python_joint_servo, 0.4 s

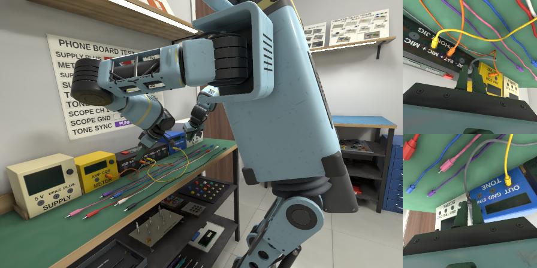R joints 115 29 -128 115 -138 76 -52, 506 -201 883, 58 -27 -77, 42 91 0, 11. L joints 107 29 -117 113 39 -82 126, 509 162 886, 59 23 -77, -43 90 -6, 11. Torso joints 468. Base. Camera -157 659 1143, 54 -81 -22, -84 -54 -6
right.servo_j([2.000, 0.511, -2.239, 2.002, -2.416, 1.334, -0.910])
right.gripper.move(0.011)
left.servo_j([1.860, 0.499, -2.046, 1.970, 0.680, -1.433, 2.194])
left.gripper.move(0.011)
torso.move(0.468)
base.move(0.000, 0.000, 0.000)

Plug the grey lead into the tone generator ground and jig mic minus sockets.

right.servo_j([1.994, 0.532, -2.255, 2.040, -2.550, 1.196, -1.078])
right.gripper.move(0.000)
left.servo_j([1.858, 0.336, -2.054, 1.912, 0.657, -1.335, 2.032])
left.gripper.move(0.000)
torso.move(0.469)
